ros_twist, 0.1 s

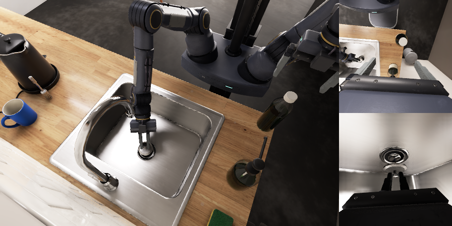R 621 -166 805, 61 36 -70, -50 86 0, 19. L 381 231 1235, 0 0 -100, 0 100 0, 110. Camera 844 84 1635, -44 -24 -86, -47 88 0

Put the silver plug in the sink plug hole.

right_twist: {linear: {x: 0.001, y: -0.004, z: -0.006}, angular: {x: 0.00, y: 0.00, z: 0.00}}
right_gripper: {position: 0.000}
left_twist: {linear: {x: 0.000, y: 0.000, z: 0.000}, angular: {x: 0.00, y: 0.00, z: 0.00}}
left_gripper: {position: 0.110}
